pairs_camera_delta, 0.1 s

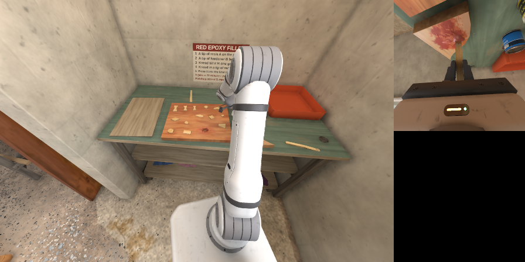R 292 -53 754, 67 64 37, 30 -70 65, 16. Base. Camera 627, 0 -68 -73

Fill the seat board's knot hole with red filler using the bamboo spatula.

position x=-7 y=+17 z=-15 rotation rx=-0.2 ry=+0.0 rz=+0.1 grip=-8 | base forward=+0 left=+0 turn_left=+0.0
